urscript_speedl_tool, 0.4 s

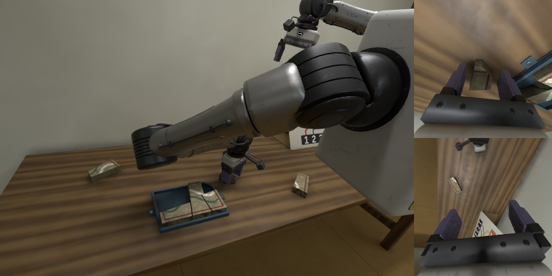R 304 69 752, -15 99 -1, -75 -11 65, 94. L 148 496 640, 0 100 0, -67 0 -74, 63. Base. Camera 536, 5 47 88, 99 -10 0

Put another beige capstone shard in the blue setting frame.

speedl(in_tool([0.000, 0.000, 0.000, 0.00, 0.00, 0.00]), a=5) # right
rq_move(0) # right
speedl(in_tool([0.000, 0.001, 0.007, 0.00, 0.00, 0.00]), a=5) # left
rq_move(192) # left
set_base([0.000, 0.000, 0.000])
